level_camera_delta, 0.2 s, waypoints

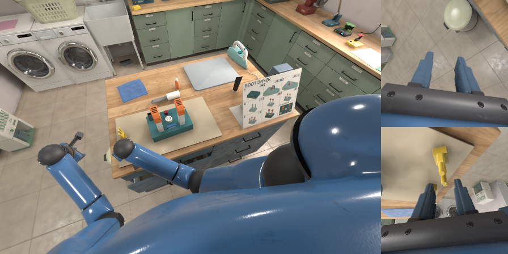R -340 702 288, -40 87 30, -61 0 -79, 34. L -557 674 266, -34 86 37, 74 49 -46, 40. Base. Camera 1710, 0 85 53, 100 0 0

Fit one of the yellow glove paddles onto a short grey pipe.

R494528505 L500500501 B500500500
